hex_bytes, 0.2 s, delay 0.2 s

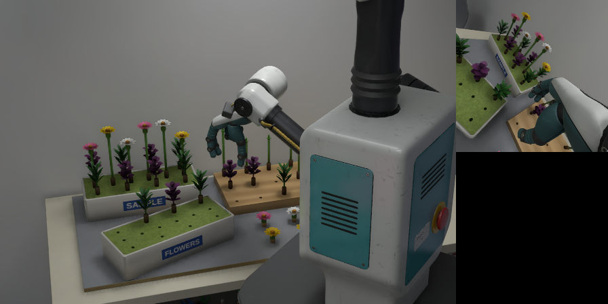R -19 811 1557, 0 100 0, -73 0 68, 62, tips 15 8 124, 24 86 125, 6 85 125, -10 40 66, -21 39 60. Base. Camera 989, -1 46 89, 100 2 0

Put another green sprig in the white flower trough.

5EB78883A7F97EA999599800800800800800800800800800800800800800800800800800800
